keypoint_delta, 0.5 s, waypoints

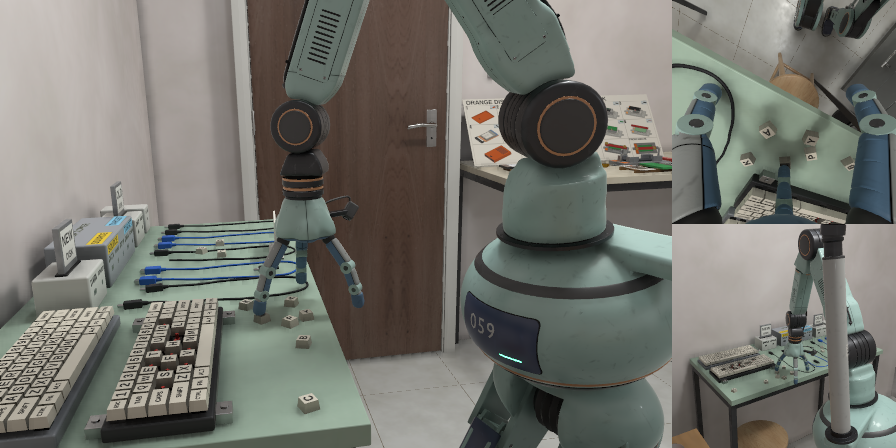R -52 301 810, -1 100 -1, 16 -1 -99, 142, tips 0 -83 147, 71 41 146, -71 41 146. Base. Camera 1173, -1 23 97, 100 2 0

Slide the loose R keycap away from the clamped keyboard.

R492489510505500478500502523t500514499i487492500m513492501 B500500500
